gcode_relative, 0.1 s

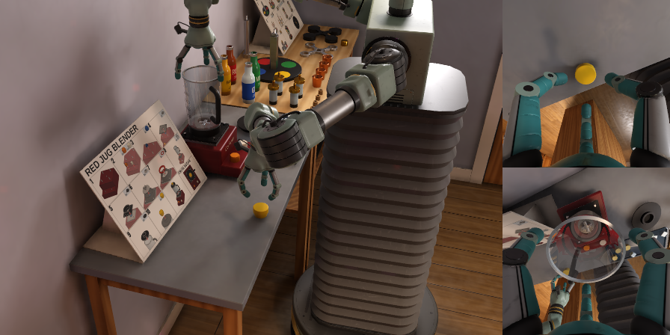R 596 21 327, 0 0 -100, -81 -59 0, 136, tips 0 -76 147, 66 38 146, -65 38 147. L 348 273 90, 0 0 -100, 0 -100 0, 64, tips 0 40 146, 35 -20 147, -34 -20 146. Base. Camera 57 1598 1084, 20 -81 -56, -97 -23 0

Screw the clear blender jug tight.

T1 G91 G1 X0.1 Y0.1 Z-2.2 A0.0 B0.1 C11.2 S135.6
T2 G91 G1 X0.0 Y0.0 Z0.0 A0.0 B0.0 C0.0 S63.6
